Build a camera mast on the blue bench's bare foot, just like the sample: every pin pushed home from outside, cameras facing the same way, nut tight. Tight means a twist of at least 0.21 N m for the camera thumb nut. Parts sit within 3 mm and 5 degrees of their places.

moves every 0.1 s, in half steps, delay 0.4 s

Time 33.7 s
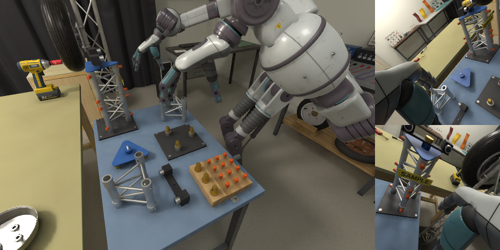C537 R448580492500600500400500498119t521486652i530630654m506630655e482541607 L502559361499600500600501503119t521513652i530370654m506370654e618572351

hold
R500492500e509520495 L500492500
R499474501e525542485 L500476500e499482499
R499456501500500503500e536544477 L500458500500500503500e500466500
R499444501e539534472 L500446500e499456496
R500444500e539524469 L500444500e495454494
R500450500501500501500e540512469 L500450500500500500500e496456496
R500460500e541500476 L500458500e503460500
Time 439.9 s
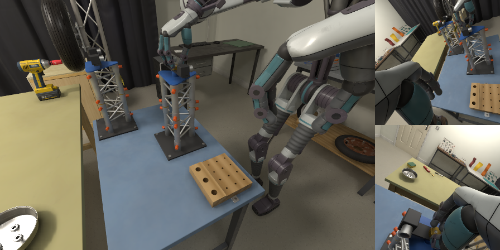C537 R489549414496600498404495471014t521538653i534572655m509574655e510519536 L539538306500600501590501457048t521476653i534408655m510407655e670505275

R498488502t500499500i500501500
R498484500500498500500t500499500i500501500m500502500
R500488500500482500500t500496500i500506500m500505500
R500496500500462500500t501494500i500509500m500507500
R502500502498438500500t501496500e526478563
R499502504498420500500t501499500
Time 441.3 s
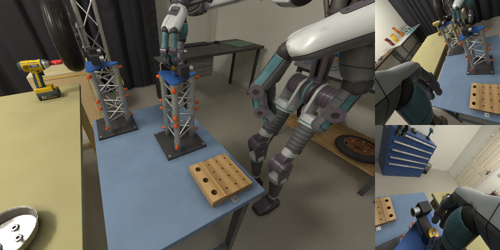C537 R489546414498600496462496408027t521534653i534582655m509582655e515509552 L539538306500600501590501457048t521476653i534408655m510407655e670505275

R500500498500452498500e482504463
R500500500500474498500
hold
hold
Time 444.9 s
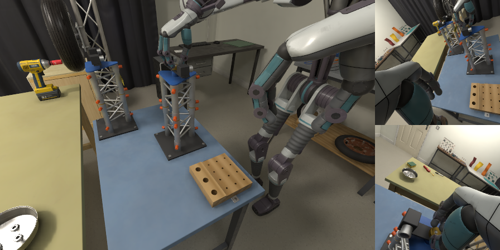C537 R489549414496600499404496471015t521537653i534572653m509573654e509518536 L539538306500600501590501457048t521476653i534408655m510407655e670505275

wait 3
Rt501503499m500498499
Rt500501500m500499500
Rt500499500i500501500m500501500
hold
Rt501499500i500502500m500502500
Rt501499500i500502500m500502500
Rt501496500i500505500m500505500
hold
Rt500497500
Rt499500500i500504501m500504500
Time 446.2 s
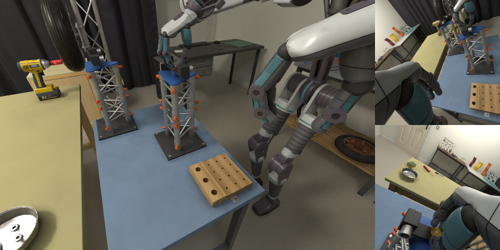C537 R489550414496600499404496471018t521535653i534573653m509575654e509518536 L539538306500600501590501457048t521476653i534408655m510407655e670505275

R500498500t500502500i500504501
R500492500
R500488500
R500484500i500501500
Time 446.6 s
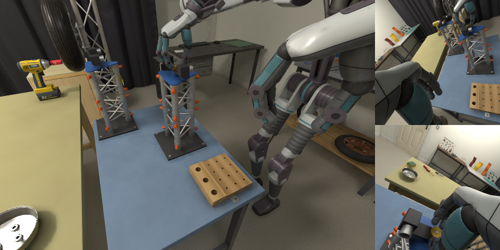C537 R489550413496600499404496471026t522531653i534578653m509579654e509518536 L539538306500600501590501457048t521476653i534408655m510407655e670505275

R500486500500490500500
R500492500500470500500
R500500502498448500500
R499502504498426500500e527474571
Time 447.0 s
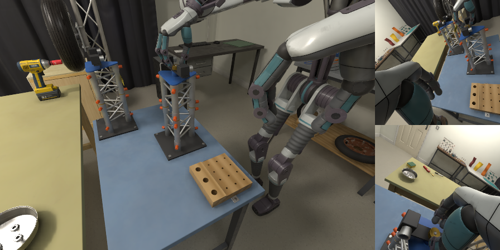C537 R489548414496600499404496471028t522533653i534581654m509582654e509518535 L539538306500600501590501457048t521476653i534408655m510407655e670505275

R499500504498416500500
R498498502496418499500e520462554
R498498500496422497500
R498500500498426498500
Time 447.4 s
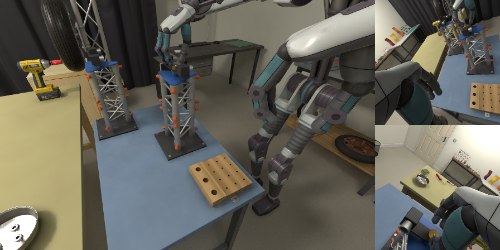C537 R489547413496600498416496445028t522533653i534582654m509582654e511515541 L539538306500600501590501457048t521476653i534408655m510407655e670505275

R496500499498426498500
R496500499498426498500
R498500500498424498500
R498502500499420496500e482536447
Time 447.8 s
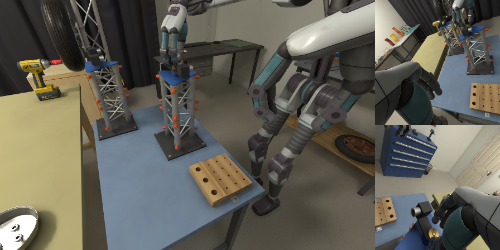C537 R489546414498600496469496405028t522533653i534582654m509582654e515508552 L539538306500600501590501457048t521476653i534408655m510407655e670505275

R498502500501420496500e479554428
R500502498500428498500
R500502498500442498500
R498498500502466498500
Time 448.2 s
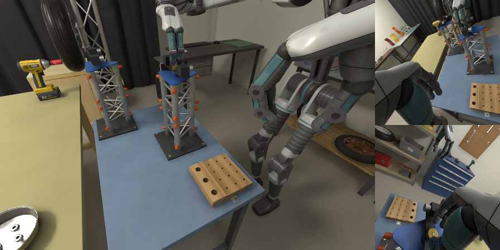C537 R489546414501600495519495402028t522533653i534582654m509582654e513508548 L539538306500600501590501457048t521476653i534408655m510407655e670505275

R500500500
hold
hold
R500512500i500499500
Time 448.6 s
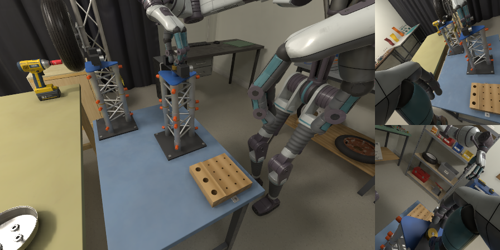C537 R489546413504600496564494423028t522533653i534582654m509582654e508516534 L538538306500600501590501457048t521476653i534408655m510407655e670505275

R502522500t500504500i500496500m500496500
R502520500
Ri500496500m500497501
R500504498500502502500t500498500i500496500m500497501
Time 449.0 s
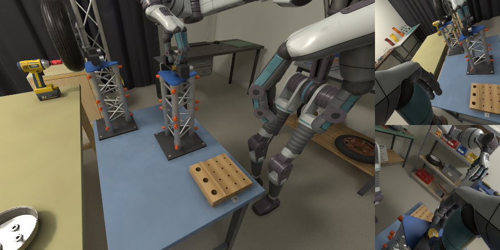C537 R489547414504600497564495423028t522533653i534582654m509582654e508516533 L539538306500600501590501457048t521476653i534408655m510407655e670505275

R500502498500506500500i500496500m500496500
R500502498500510500500i500496500m500496500
R500500500500516500500i500496500m500501500
R500500502500530500500t500502500i500501500m500501500
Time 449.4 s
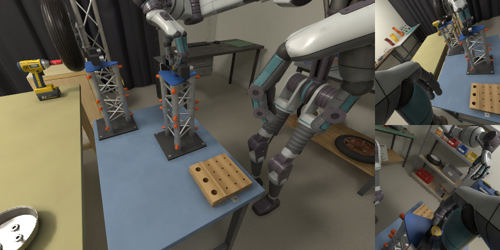C537 R489549414504600497564495423021t522536653i534577654m509577654e508517533 L538538306500600501590501457048t521476653i534408655m510407655e670505275

R500500502500548500500t501510498i499497499m500496498
R500502500500566502500t502519495i499494497m500491496e523488558
R502500500500576502500t502523493i498489496m499489495
R502500500498580502500t503521494
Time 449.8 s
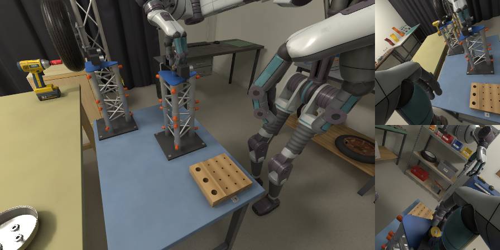C537 R489549413504600496555495417021t521533653i534574655m509575654e509518535 L539538306500600501590501457048t521476653i534408655m510407655e670505275

R500500500498578502500t506520494m499490496e529518535
R500502500498576500500t509520495i498491497m500489496e529554511
R498502500498570500500t510517496i498493498m500490497
R500510500500556502500t504509498i500498500m500493497
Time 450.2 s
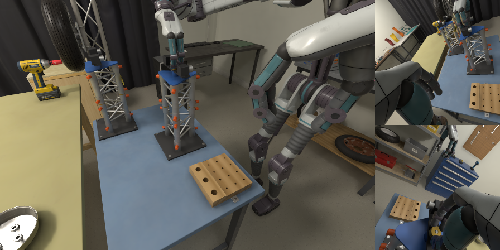C537 R489550414502600496508496400014t518538652i534572654m509573653e513515546 L539538306500600501590501457048t521476653i534408655m510407655e670505275

R500510500500532502500
R500510500500512500500t506510497i499497499m499491496
Rt506511497i499496499
Rt506512496i499496498m499491496
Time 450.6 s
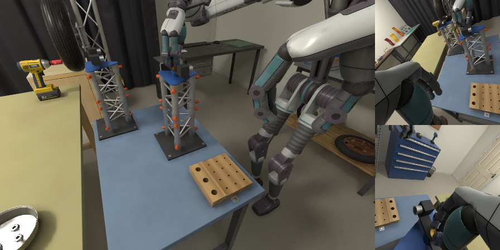C537 R489548413499600495456495410004t518545650i533567652m509573654e518521550 L539538306500600501590501457048t521476653i534408655m510407655e670505275

hold
hold
hold
hold
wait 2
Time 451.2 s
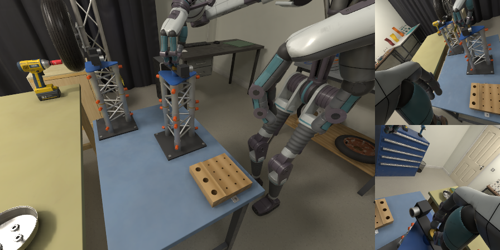C537 R489549414498600495448495415003t517546650i533568652m508572654e518523549 L539538306500600501590501457048t521476653i534408655m510407655e670505275

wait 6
Rt506510497i499497498m500493496
Rt505502500i500503500m500499498
R500510498t505492502i501511502m501507500
Rt504487503i501514502m501510501
Rt505486504i500512502m501511502
Rt505484504i500505501m500506501
Rt506484504m500502500
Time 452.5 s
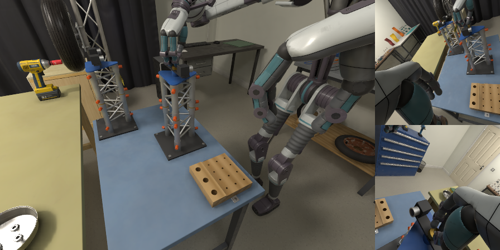C537 R489549414498600495448495415003t517546650i533569652m508572653e518523549 L539538306500600501590501457048t521476653i534408655m510407655e670505275

Rt507483504
Rt508482504
Rt508481504
Rt508481503
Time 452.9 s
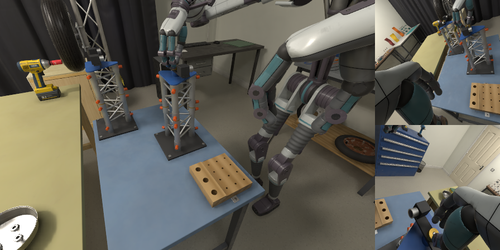C537 R488548413498600495448495415020t518542651i534582655m509583655e518522549 L539538306500600501590501457048t521476653i534408655m510407655e670505275

Rt507481503
Rt507481503
Rt500498500
Rt495510499
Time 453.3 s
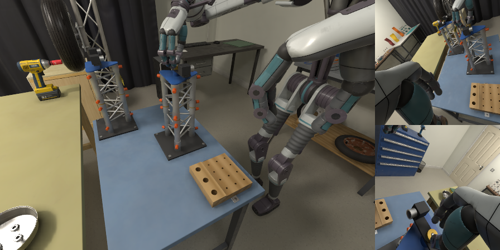C537 R488548413498600495448495415023t521538652i534582655m509583654e518522549 L539538306500600501590501457048t521476653i534408655m510407655e670505275

Rt495512498
Rt496509499
hold
hold
